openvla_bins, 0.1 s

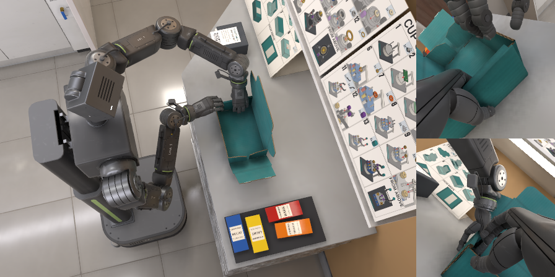R 25 -128 1588, 54 4 84, 72 -54 -43, 32, tips 13 17 105, 18 61 105, 4 61 105, -11 62 102, -23 63 92. L 110 -135 1670, -1 24 97, -12 -96 23, 4, tips 13 -35 104, 18 -52 104, 4 -51 105, -10 -50 101, -23 -49 92. Base. Camera 1534, -1 -35 -94

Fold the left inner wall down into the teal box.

132 127 129 128 127 128 101 128 128 128 128 128 128 128 128 128 128 128 128 128 128 128 128 128 128 128 128 128 0 128 128 128 128 128 128 128 128 128 128 128 128 128 128 128 128 128 128
